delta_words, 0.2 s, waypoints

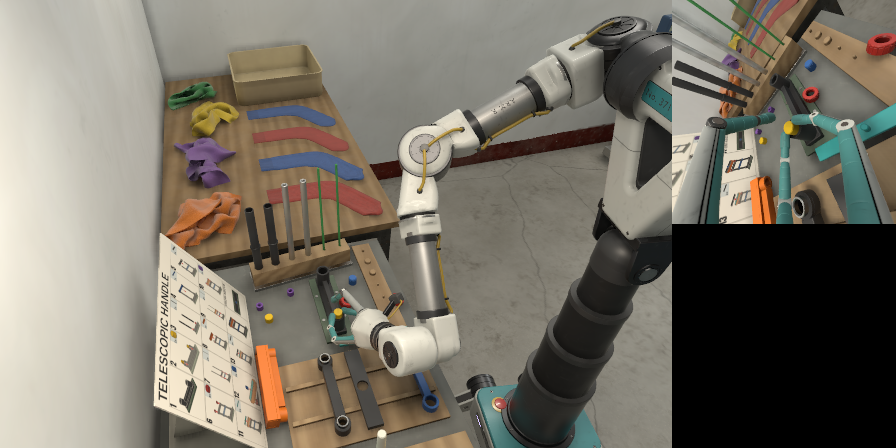R -10 866 704, -43 51 74, 28 86 -42, 26, tips 0 -22 199, 15 11 198, -15 11 198. Base. Camera 951, -1 65 76, 100 2 0

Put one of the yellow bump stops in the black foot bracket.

R up 3 close 14t500500500i496501500m504502499
